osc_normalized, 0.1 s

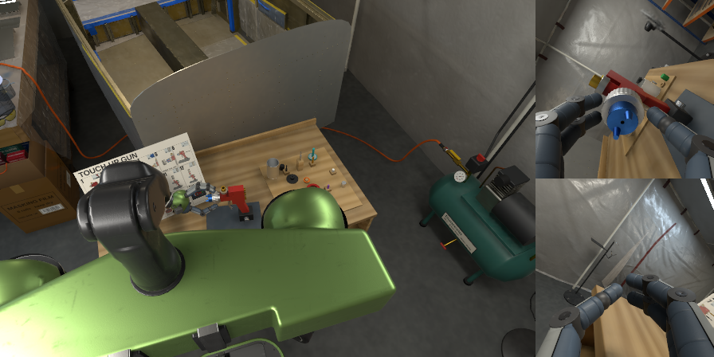R 298 209 955, 20 97 13, 69 -23 68, 4, tips 0 -11 146, 12 10 147, -12 9 146. L 559 -79 1048, -13 -99 0, -45 6 -89, 51, tips 0 34 145, 12 -34 146, -12 -34 146. Base. Camera -171 -91 2066, 59 -16 -79, -27 -96 -1

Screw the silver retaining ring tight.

[0.000, 0.000, 0.000, 0.000, 0.000, 0.000, 0.94, 0.000, 0.000, 0.000, 0.000, 0.000, 0.000, 0.000, 0.000, 0.000, 0.000, 0.000, 0.000, 0.001, 0.004, 0.004, 0.19, 0.000, 0.000, 0.000, 0.000, 0.000, 0.000, 0.000, 0.000, 0.000, 0.000, 0.000, 0.000]
